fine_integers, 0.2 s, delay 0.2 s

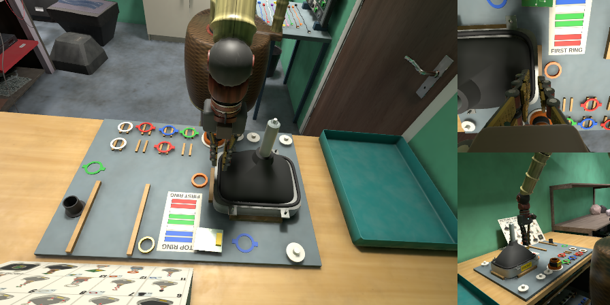R 635 68 905, -1 0 -100, 13 -99 -1, 15. Base. Camera 1040 96 1400, -66 -1 -75, -13 99 10
63477,6800,90461,-31298,-2069,114,1461,0,0,0

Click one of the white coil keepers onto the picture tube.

65463,8625,93612,-31364,-946,101,1461,-3,1,0
